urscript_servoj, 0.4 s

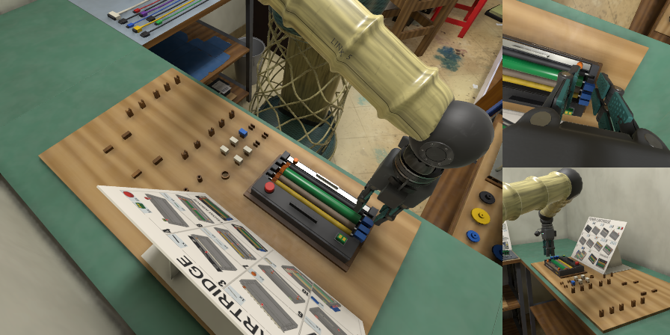R joints 103 -17 67 68 -67 -71 -93, 673 406 94, 0 0 -100, 15 99 0, 32. Torso joints 619. Camera 986 290 585, -45 -26 -85, -51 86 1
servoj([1.8044, -0.2927, 1.1779, 1.1888, -1.1737, -1.2403, -1.6210])
rq_move(182)
set_torso([0.619])

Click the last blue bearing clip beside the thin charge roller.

servoj([1.8556, -0.1180, 1.1691, 1.4707, -1.2188, -1.1830, -1.5347])
